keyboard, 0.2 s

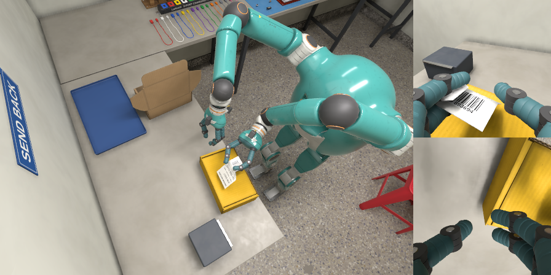R 51 811 443, -12 97 -22, 70 -8 -71, 20, tips 0 -19 146, 12 18 147, -12 18 147. L 132 799 329, -63 26 -73, -75 5 66, 26, tips 0 22 146, 12 -21 146, -12 -21 147. Base. Camera 956, 4 88 48, 100 -5 0

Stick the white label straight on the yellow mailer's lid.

L> a4 f3 s1 i1 j2
